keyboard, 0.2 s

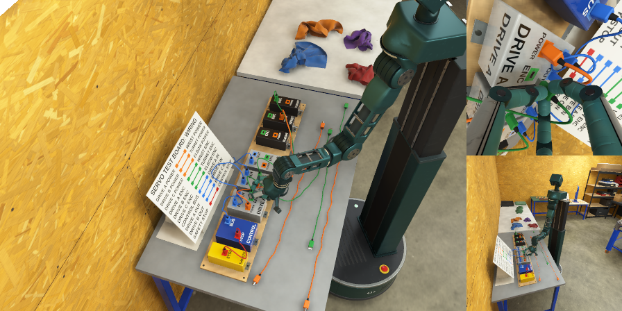R 12 1441 954, -67 70 23, -66 -71 24, 8, tips 0 -4 145, 13 8 151, -15 9 151. Base. Camera 1556, -4 78 62, 100 5 0

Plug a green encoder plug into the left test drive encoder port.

> f8 s1 x8
